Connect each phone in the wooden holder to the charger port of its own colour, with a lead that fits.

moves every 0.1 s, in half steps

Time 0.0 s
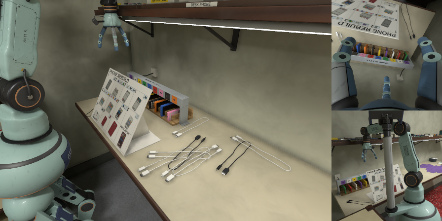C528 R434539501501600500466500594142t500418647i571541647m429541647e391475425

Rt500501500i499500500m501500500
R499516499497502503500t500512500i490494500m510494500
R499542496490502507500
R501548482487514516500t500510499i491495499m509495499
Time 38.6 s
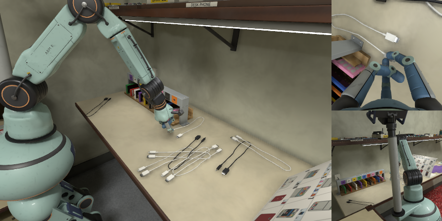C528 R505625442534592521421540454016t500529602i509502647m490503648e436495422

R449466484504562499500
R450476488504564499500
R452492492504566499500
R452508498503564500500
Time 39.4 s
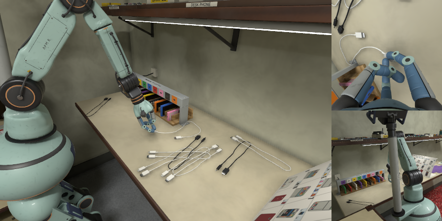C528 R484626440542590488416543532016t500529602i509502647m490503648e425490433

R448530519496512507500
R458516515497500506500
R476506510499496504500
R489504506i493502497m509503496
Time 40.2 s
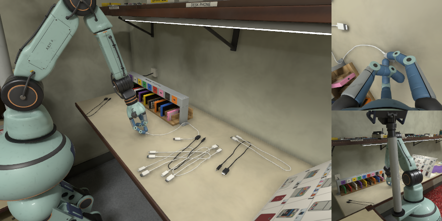C528 R475630444538591484416541535017t500529602i510504646m490503646e424491438

Ri476504490m528506487
hold
Ri492498497m504491499
Ri489498495m503482497
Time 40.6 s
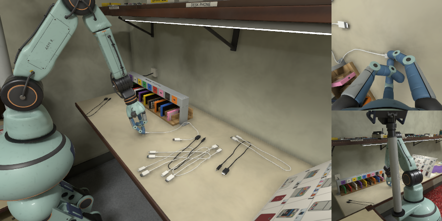C528 R474629444538591485415541535019t500529602i512502648m497512645e424491438

Ri489500496m500476497
Ri489501496m501476495
Ri491501497m506483493
Ri506503500m498494497
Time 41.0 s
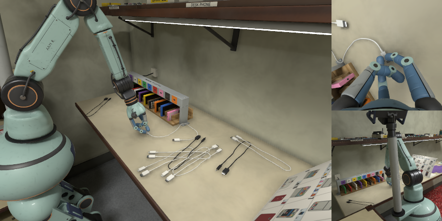C528 R475630444537591485415540535017t500529602i505501645m492487644e424492438

Ri514506501m490511502
Ri515508501m493518503
Ri510508502m493521504
Rm492517503
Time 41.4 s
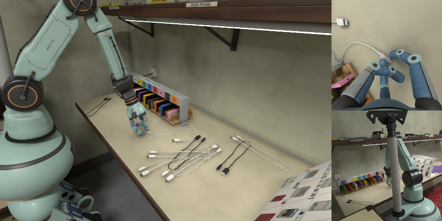C528 R475630444538591485415541534024t500529602i517508646m487498644e424491438

Rm488520504
Rm487524504
Rm485528505
Rm482530505
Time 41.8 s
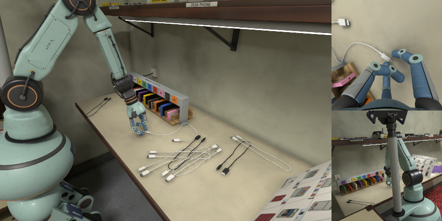C528 R475629444538591485416541535031t500529602i519510647m483510643e424491437

Rm484525505
Rm491505505
Rm495492505
Rm499481503
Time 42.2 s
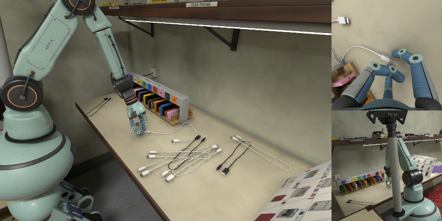C528 R475629444537592486415540535037t500529602i520511647m478519647e424491437

Rm500475501
Rm503477497
Rm505494497
Ri501502500m504510498
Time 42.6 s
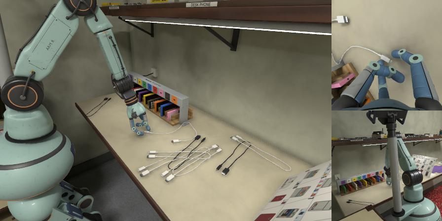C528 R475630444537592485415540534032t500529602i519510646m479493647e424491438

R496496499i502503500m501516499
R487484496m499512500
R479474493i501501500
R476472490i500499500m499503500
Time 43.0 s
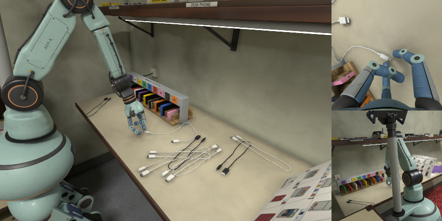C528 R473628443538591485415540534033t500529602i521513646m481509646e421489436

R480476492i499499500m500502500
R490486496
R496496499
hold
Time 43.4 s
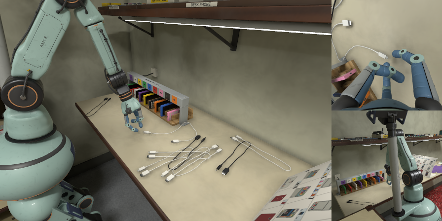C528 R470624442538591485415541534033t500529602i520512646m481511646e417486434

hold
R500476500504488499500
R503454500507474499500
R507450496510458498500
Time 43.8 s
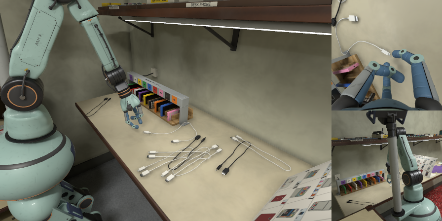C528 R470617442540592493412540524033t500529602i520512646m481511646e413482430

R511460497510444501500
R514464500509436503500
R514470503507436501500
R517474503506436500500
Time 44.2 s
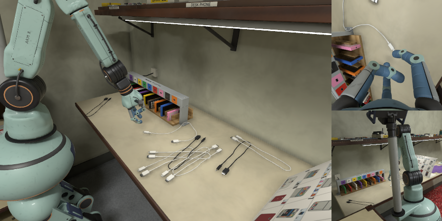C528 R473610443536592516409538484033t500529602i520512646m481511646e408478422

R520478503507436499500
R520482503506436497500
R518488504504438496500
R520490505504436496500
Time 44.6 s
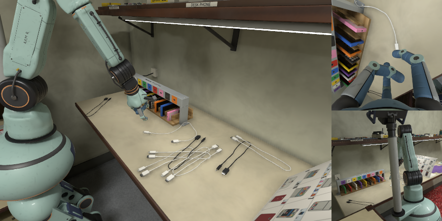C528 R476607444525591534427541445033t500529602i520512646m481511646e411478418

R521492504506434497500
R520494503507436496500
R518496504506436494500
R520500505506438494500
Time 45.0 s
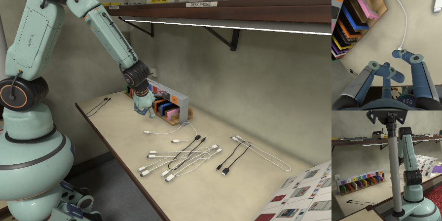C528 R480606445508589546462545419033t500529602i520512646m481511646e419482416

R518502504507436496500
R518504504508438494500
R518506504508440494500
R517508505508438497500
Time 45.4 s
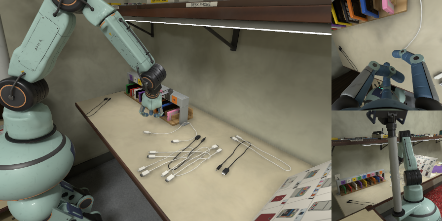C528 R484607446488586550504551414033t500529602i520512646m481511646e429489415

R517510505508436497500
R516512504508436497500
R514514505510436498500
R513516504510438501500
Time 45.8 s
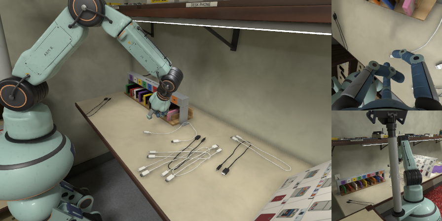C528 R486609447466583544543556429033t500529602i520512646m481511646e440499416

R513520504510438501500
R511522506511438503500
R509526506510438504500
R506532503510438507500
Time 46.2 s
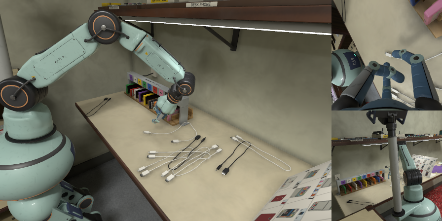C528 R488614448446579529568561460033t500529602i520512646m481511646e451512420

R504534501509444508500
R501530501507456510500
R497524500504468510500
R496526499501482507500
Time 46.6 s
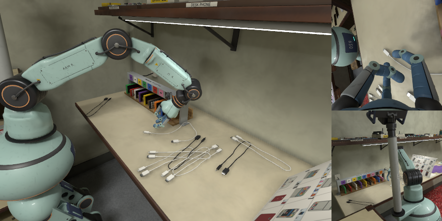C528 R488620447434574514572568485033t500529602i520512646m481511646e457525425

R494528497500492506500
R496518496
R499508499
hold
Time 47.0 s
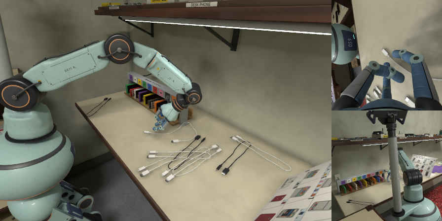C528 R487623447432572513571569486033t500529602i520512646m481511646e459529425

hold
hold
Ri495497500m504498500
hold
hold
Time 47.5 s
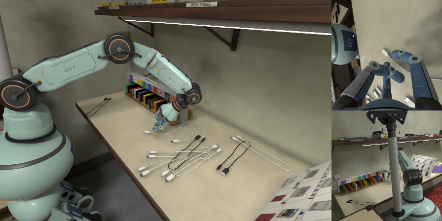C528 R487624447432572513571569486029t500529602i517510647m483510646e459529426

Rm502499500
hold
hold
hold
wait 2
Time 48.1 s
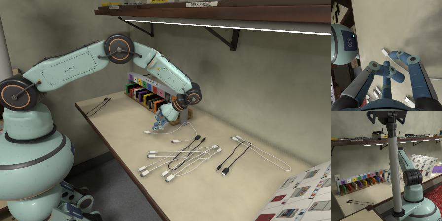C528 R487623447432572513571569486026t500529602i515509646m485509646e459529425

R489510494
R480522489501502501500
R474526486
R476526488
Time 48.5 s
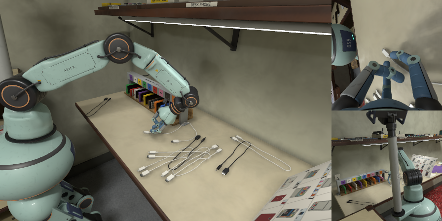C528 R483627445432572514570570486026t500529602i515509646m485509646e458529425

R486524492
R496522499
R500516500
R500512500
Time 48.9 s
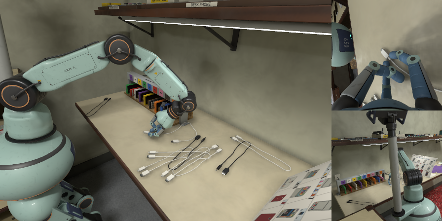C528 R482631444432572514570570486025t500529602i515507646m485506646e459530425

Ri501503502m500504502
R497510500i501507503m500507503
Ri501511504m499511504
Ri502514504m499515504
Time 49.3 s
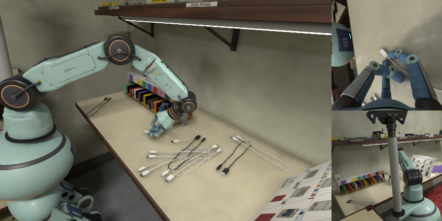C528 R482632444432572514570569486023t500529602i515505646m486505646e459530424

Ri502518503m498519504
hold
Ri491497499m510496498
Ri479489488m523488485
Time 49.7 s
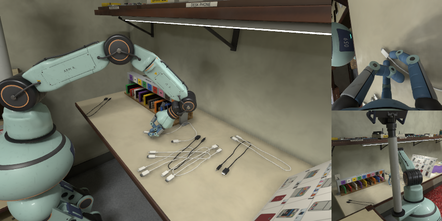C528 R481631444432572514570570486024t500529602i515507647m487507647e459530424

hold
Ri490497494m513492490
R500500500i486497492m515495490
Ri486498492m515496490
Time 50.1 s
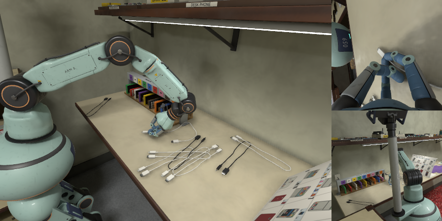C528 R481633444432572514570570486011t500529602i507498642m496498641e459531425

hold
hold
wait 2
R494488503
R489476506
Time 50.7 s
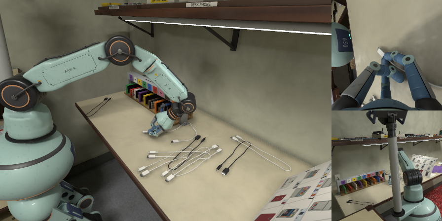C528 R481632444432572514570570486011t500529602i507497642m497497641e459530425

R487472507
R490474507
R493484504
R496492501
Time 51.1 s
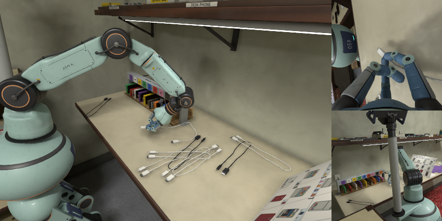C528 R479627445432572514570569486011t500529602i507497642m497497641e457525425

hold
hold
hold
hold
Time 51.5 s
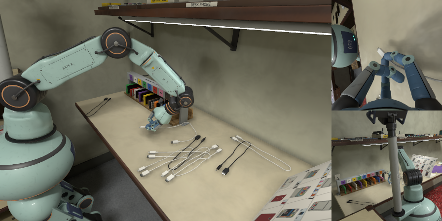C528 R478627445432572514570570486011t500529602i507497642m497497641e457524425

hold
R479486510500498503500
R454470522500496503500
R431462536500504497500
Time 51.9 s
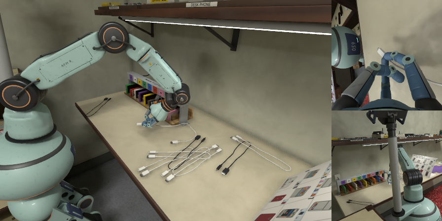C528 R472623449431571513570570487011t500529602i507497642m497497641e454520427

R414462548500512489500
R406464556498516482500
R402466563498518476500
R400466570500516472500
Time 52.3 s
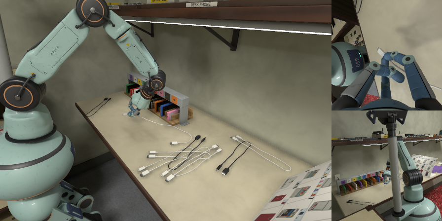C528 R452615462445581520578559477011t500529602i507497642m497497641e438500431

R402468575502514469500
R405472577504512467500
R409474576507510465500
R413476577509508465500
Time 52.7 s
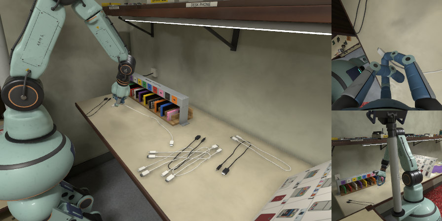C528 R433610478469591527588538472011t500529602i507497642m497497640e414483433

R415476582512508462500
R418478587515508462500
R419480591518508462500
R425484594519510463500
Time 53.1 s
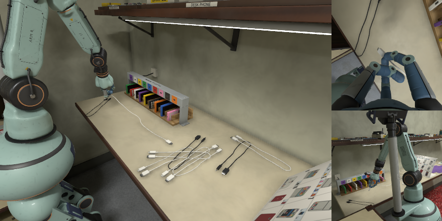C528 R418606495494593536594517470011t500529602i507497642m497497640e395476431

R432486596521512462500
R439488597522516463500
R446490595521520464500
R456494597521524462500
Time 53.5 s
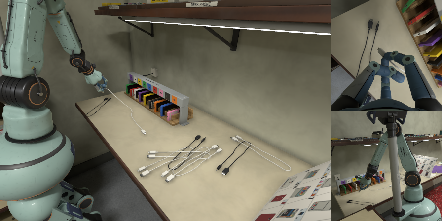C528 R405603517528583549591494458011t500529602i507497642m497497640e387477439

R463502592521530462500
R473510588522534460500
R483516581522536457500
R492520571522538457500
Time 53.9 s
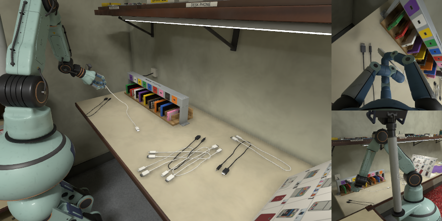C528 R401605535563561548572477435011t500529602i507497642m497497640e376488462

R501522562524540459500
R509526554526544462500
R515530548528546463500
R520532545528546466500
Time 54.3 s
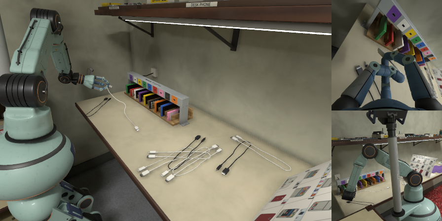C528 R403608545587536534544475414011t500529602i507497642m497497640e365510483

R526534539528546469500
R530532532529544473500
R531528528531542477500
R527522521527534481500
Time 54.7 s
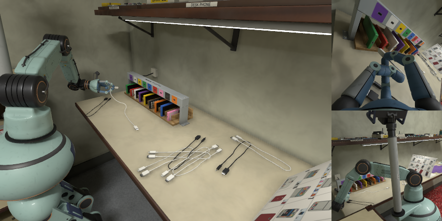C528 R410615552599511504505493400011t500529602i507497642m497497640e363538496

R524518515521524487500
R526514514516516496500
R528512514511510500500
R520508511
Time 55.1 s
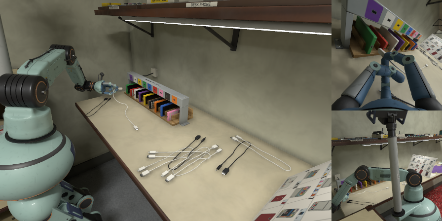C528 R415617554600507493493503400011t500529602i507497642m497497640e366550499

R509504506503500500500
hold
hold
hold
R504502504501498499500
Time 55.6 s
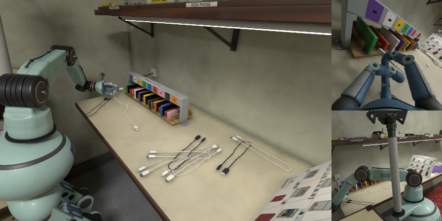C528 R416618554599508493493504400011t500529602i507497642m497497640e366551499

R509506508503496500500
R510508510504496501500
R507508510506496500500
R507508510506496500500
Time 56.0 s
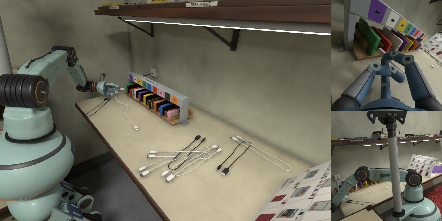C528 R417619557600508496496507400011t500529602i507497642m497497640e367552499

R507506510506496500500
R509504506
R507504501
R506504500
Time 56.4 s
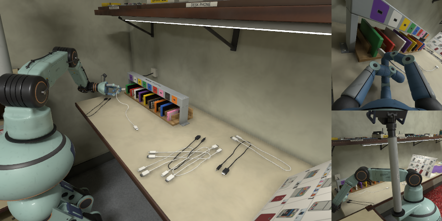C528 R419620558600508498497509400011t500529602i507497642m497497640e368553500

R506504500
R506504500
hold
R504502504
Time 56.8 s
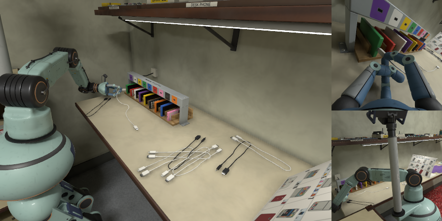C528 R420621558600508498498509400011t500529602i507497642m497497640e369554500

R506500506
R506500506
R506498506
R504500504
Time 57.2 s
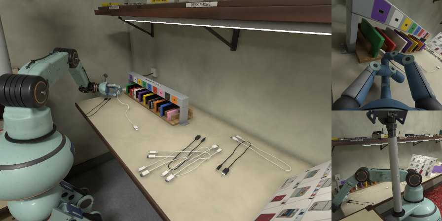C528 R420621559600507498497510400011t500529602i507497642m497497640e369554500

hold
hold
hold
R507504504
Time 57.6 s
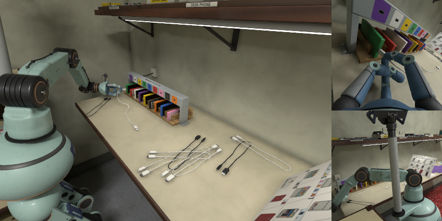C528 R420621559600507498497510400011t500529602i507497642m497497640e369554500

R507506507
R510506510
R514504514
R517504514
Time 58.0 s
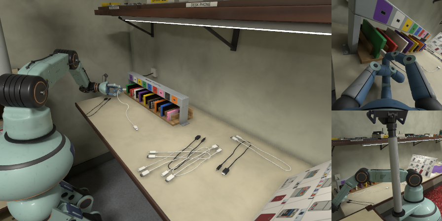C528 R420621560600507498497510401010t500529602i508500642m498499640e369556500

R519504515
R518504510
R516506501
R511506497
